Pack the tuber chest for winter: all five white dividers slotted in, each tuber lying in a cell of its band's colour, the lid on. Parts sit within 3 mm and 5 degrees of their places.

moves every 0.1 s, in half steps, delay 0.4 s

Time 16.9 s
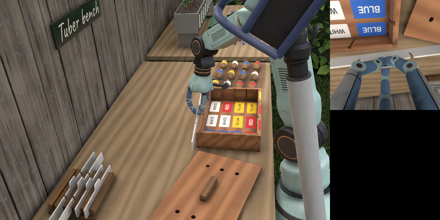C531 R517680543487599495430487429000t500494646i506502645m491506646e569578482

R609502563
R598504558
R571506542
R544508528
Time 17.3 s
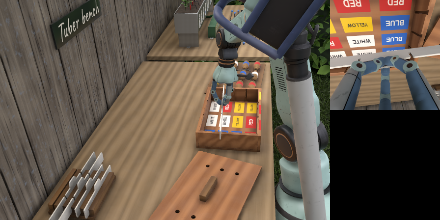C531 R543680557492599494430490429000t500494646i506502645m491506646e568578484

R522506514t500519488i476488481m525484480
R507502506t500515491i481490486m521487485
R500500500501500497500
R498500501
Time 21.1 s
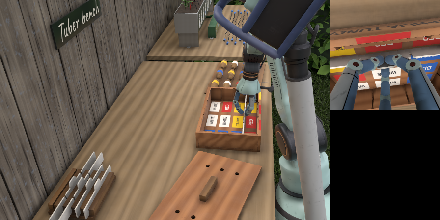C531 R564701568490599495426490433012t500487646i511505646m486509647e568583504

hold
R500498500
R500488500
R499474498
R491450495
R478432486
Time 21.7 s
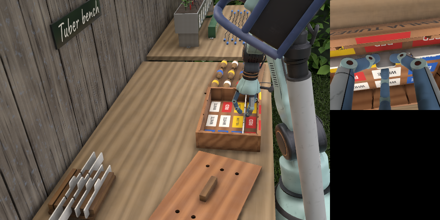C531 R564701568490599495426490433024t500480646i517510647m483510646e568583504

R444442467
R412464449501500502500
R397484440501498502500
R391496437501498502500
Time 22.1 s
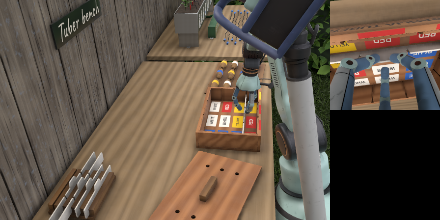C531 R563692568490599495426490434024t500480646i517510647m483510646e568581496

R391500437500498504500
R390500435500498504500
R391502437500498504500
R391502437500498504500
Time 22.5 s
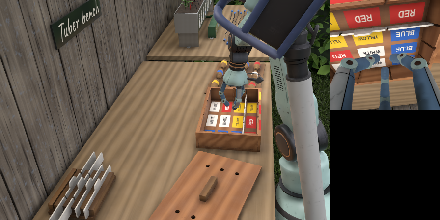C531 R543685557490599497427491433024t500480646i517510647m483510646e568578485

R391502437500498504500
R391502437500498504500
R391502437500498504500
R389500438
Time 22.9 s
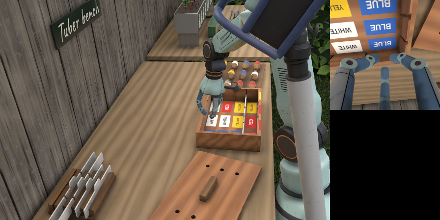C531 R522685544489599497427490432024t500480646i517510647m483510646e569578482

R389500438500498504500
R388502436503498505500
R388502436
R391502437500498504500
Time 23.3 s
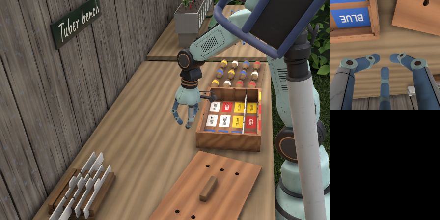C531 R498685530487599498429489431024t500480646i517510647m483510646e566579484

R389502438500498504500
R389502438500498504500
R388502436500498504500
R391502438502498504500
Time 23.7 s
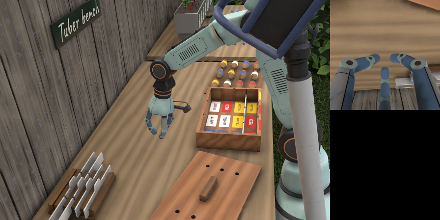C531 R471685515485599500430489430024t500480646i517510647m483510646e552584487

R391502438502498504500
R389502438501498506500
R389502438
R393504438502498504500
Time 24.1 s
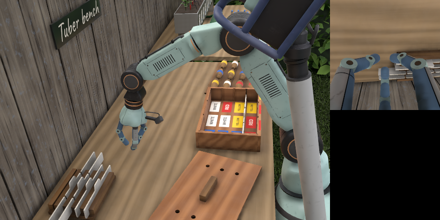C531 R450685502483599500431488429024t500480646i517510647m483510646e540590487

R398508442
R407514449
R440522466
R472524482
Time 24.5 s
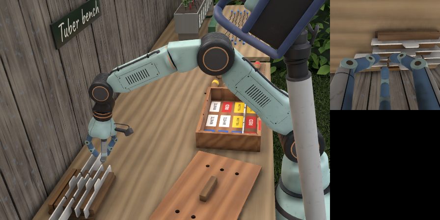C531 R426685488481598501432487428024t500480646i517510647m483510646e522602483

R491514495
hold
hold
hold
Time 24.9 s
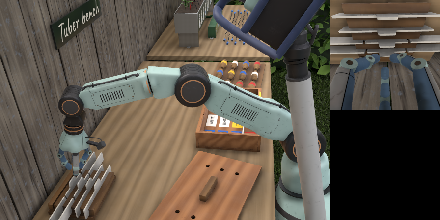C531 R406689477481598502432488427024t500480646i517510647m483510646e505623477

R495510503
R491522504499498503500
R491534504
R495538503
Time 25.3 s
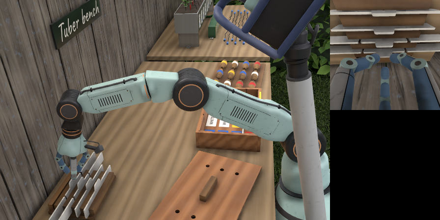C531 R406690477480598501433487427024t500480646i517510647m483510646e505623477

R496532500498500501500
R498522501
R501512502
hold
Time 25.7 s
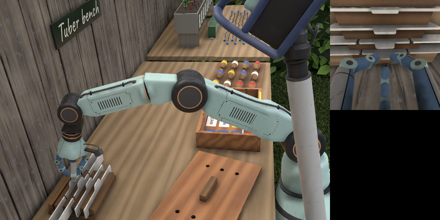C531 R404694477479598501433486427024t500480646i517510647m483510646e504625477

hold
hold
Rt500504500i495497500m504498500
hold
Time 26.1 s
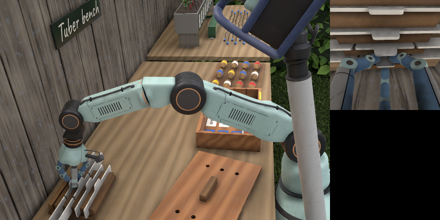C531 R404700477479598500433485427024t500480646i517510647m483510646e504626477

Rt500504500
Rt500504500i495497499m504498500
Rt500504500i495497499m504498500
Rt500504500i496498500m504498500
Rt500504500i496498500m504497500
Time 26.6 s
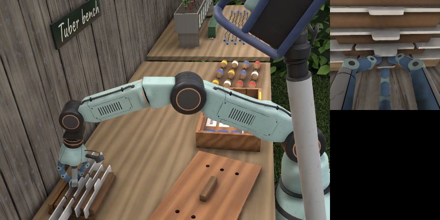C531 R404700477478598500433485427015t500484646i513507647m486508646e504626477

Rt500504500i496498500m500499500
Rt500504500i495498499m500500499
Rt500505500m500500499
Rt500505500i496498499
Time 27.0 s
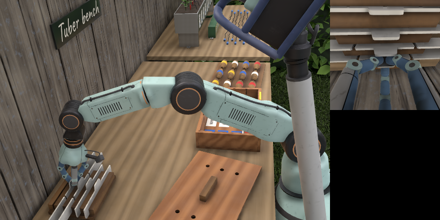C531 R404700477478598500433485427007t500488646i509505647m489507647e504626477

Rt500504497i493496496m508495496
Rt500512492i482490488m519489489
Rt500520486i474484478m528484480
Rt500521486i472484476m529484478
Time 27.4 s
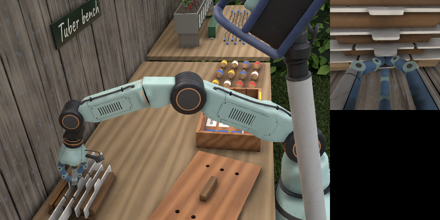C531 R404700477478598500433485427004t500492647i507504647m487507647e504626477

R498500501t500521486
Ri472485476
hold
hold
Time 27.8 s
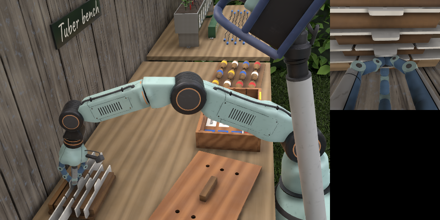C531 R404700477479598500433485427000t500494646i506502646m490505646e504626477

R498484501
R500464500
R502434499
R509412505
R542422524
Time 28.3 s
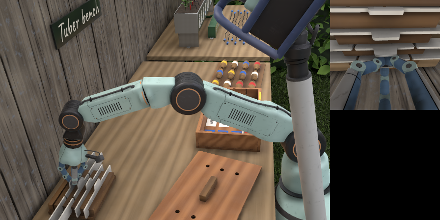C531 R404700477479598500433485427000t500494646i506502646m490505646e503626478

R578450547t500516490i478488483m521488485
R600474561499500498500
R609492568498500496500t500518489i476487481m524486483
R610500570499500494500t500520487i473486478m526485480
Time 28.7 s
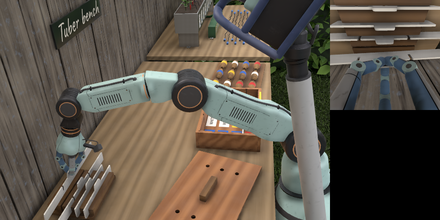C531 R404687478478598500433485427000t500494646i505502646m491505646e505623477

R610500570499500494500t500521486i472485476m527484478
R610500570499500494500
R608500569499500494500
R608502569499502494500
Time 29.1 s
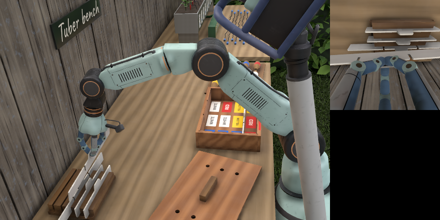C531 R424680490479598499433485427000t500494646i506502646m491505646e523601484

R608502569497502495500
R608500570497500495500
R611500571499500494500
R608500570499500494500
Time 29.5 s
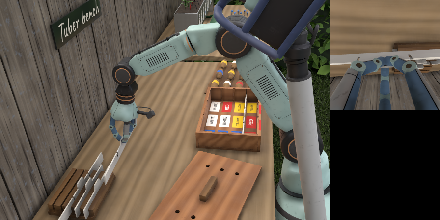C531 R449680506482598499433487427000t500494646i505502646m491505646e541589488

R608500570499500494500
R608500570499500494500
R608500570499500494500
R608500570499500494500
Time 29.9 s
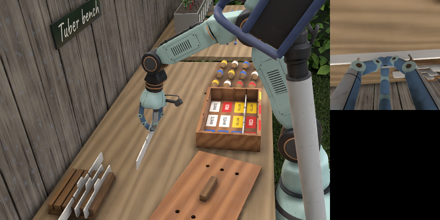C531 R473680522484599497432487428000t500494646i505502646m491505646e555583488

R607500571499502494500
R607500571499502494500
R607500573499500494500
R609500572499500494500
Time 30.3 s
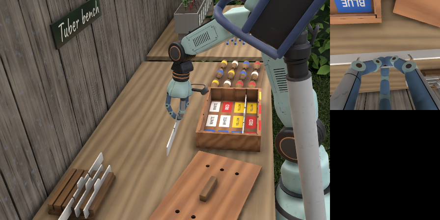C531 R497680537487599496432489428000t500494646i505502646m491505646e564580486

R607502573
R604502570500500496500
R594502564
R569506547
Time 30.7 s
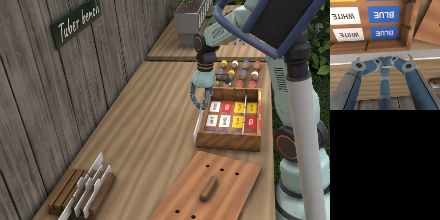C531 R522680553490599495431490429000t500494646i505502646m491505646e566579487

R540510530
R518508514t500518488i475486479m524486481
R504502505501500497500t500514492i479489485m520489487
hold
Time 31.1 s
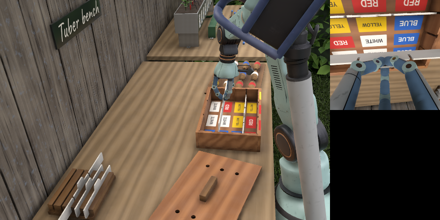C531 R544680567492600494430491429000t500494646i505502646m491505646e566580493

hold
R504504503t500515491
R506508504498500501500
R505512502
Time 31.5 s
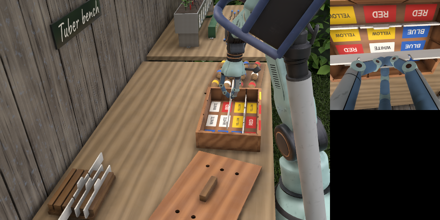C531 R550681571493600495430492429000t500493646i506502646m490505646e566581496

R502512499
R500510500
R499510503
R499512503502500499500
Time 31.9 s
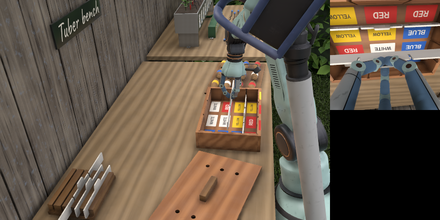C531 R551682571493600494430491429000t500493646i506502646m490505646e566581497

R499516498504500498500
R501522497t500516490i478488483m521487485
R500530500t500515491i479489484m520488486
R501538502t500516490i478488483m521487485
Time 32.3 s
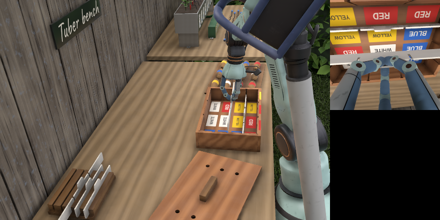C531 R551685572493600494430491429000t500493646i506502646m490505646e566582499

R500542504t500517489i475486480m523485482
R500540504503502501500t500519487i473485477m525483479
R500538504t500520487i472484476m526482478
R502530504500500500500
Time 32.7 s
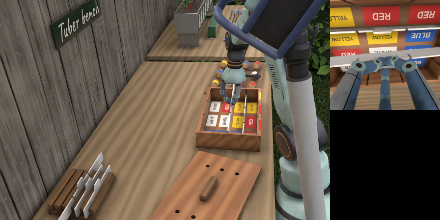C531 R551690571494600496430493429000t500494645i506503646m491506646e566582500

R501518502t500515491i478488483m520486485
Rt500514492i479489485m519488487
R499502498
hold
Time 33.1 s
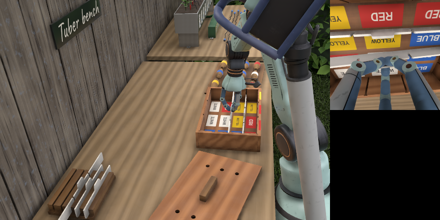C531 R551698571494600497430493429000t500494645i505502646m491506646e565584504

Rt500515491
Rt500511493i484492489m515491490
Rt500504498i494497497m505497497
Rt500499500i501501500m499500500
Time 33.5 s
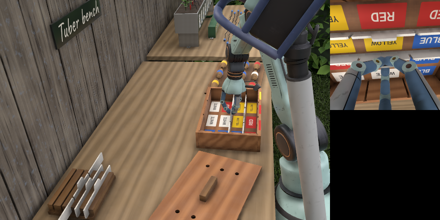C531 R551700571494600496430493429000t500493646i505502646m491506646e564584505

Rt500497500i503502500m498501500
Rt500495500i504502500m496502500
Rt500489500i509506500m491505500
Rt500490500i509506500
Rm497502500
Rt500498500
Ri501501500m502499500
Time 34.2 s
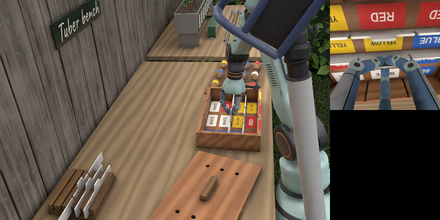C531 R551700571494600496430493429009t500488646i509504647m487508646e564584505

hold
hold
R500498500
R500488500
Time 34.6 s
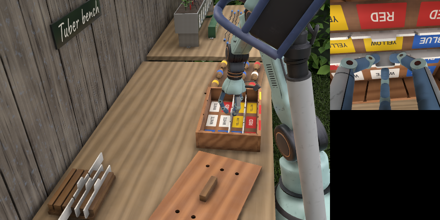C531 R551700571494600496430493429024t500480646i517509647m482511646e564584505

R499474498
R493452494
R478434486
R445442464
R416464440
R401484432500498500500
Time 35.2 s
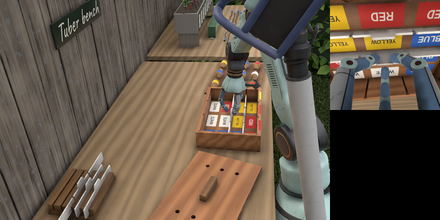C531 R551698571494600496430493429024t500480646i517510647m483510647e565584503

R399496431
R398500429
R395500428501500502500
R396500430502500504500
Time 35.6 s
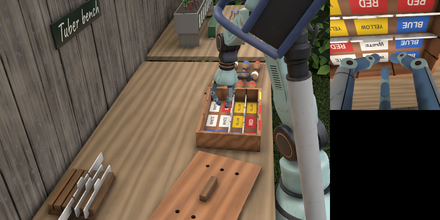C531 R539686563494600497430493429024t500480646i517510647m483510647e565580493

R396502430
R396502430
R393502429499498503500
R396500430
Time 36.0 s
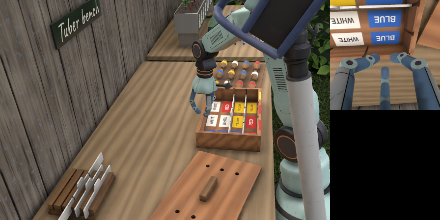C531 R517685548494600498430494428024t500480646i517510647m483510647e565580487

R396500430
R396502430501500502500
R393502429502500504500
R394502430
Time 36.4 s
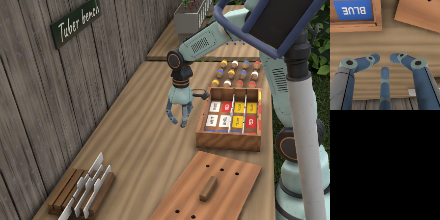C531 R491685530493600499431494428024t500480646i517510647m483510647e558582488

R393502429
R393502429499498503500
R396502430
R396502430501498502500
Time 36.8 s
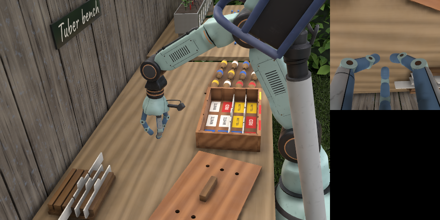C531 R468685514492600500431494428024t500480646i517510647m483510647e546586488

R393502429
R396502430502500504500
R399502431
R402506433
